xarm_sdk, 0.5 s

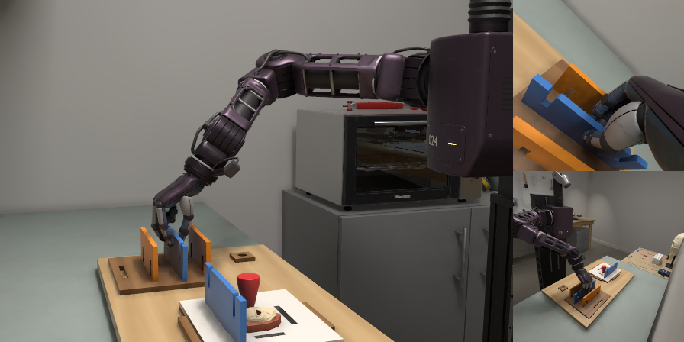R 553 -154 83, 0 0 -100, 99 12 0, 5, tips 12 28 105, 21 45 106, 5 46 106, -8 34 55, -18 33 50. Base. Camera 637 905 356, -21 -97 -14, -98 22 0
arm.set_servo_cartesian([553.4, -154.2, 82.9, 179.9, -0.2, 96.6])
arm.set_gripper_position(54)
arm.move_thumb(12.3, 27.9, 104.7)
arm.move_index(20.5, 45.3, 105.7)
arm.move_middle(5.0, 45.9, 105.6)
arm.move_ring(-7.9, 33.9, 55.2)
arm.move_little(-18.2, 33.0, 49.5)
base.move(0.0, 0.0, 0.0)

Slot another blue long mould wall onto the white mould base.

arm.set_servo_cartesian([553.7, -154.0, 102.7, 179.9, -0.2, 96.6])
arm.set_gripper_position(4)
arm.move_thumb(13.4, 38.5, 102.6)
arm.move_index(19.0, 39.5, 104.0)
arm.move_middle(5.0, 44.0, 104.2)
arm.move_ring(-7.9, 33.9, 51.0)
arm.move_little(-17.5, 33.1, 45.9)
base.move(0.1, -0.2, 0.0)
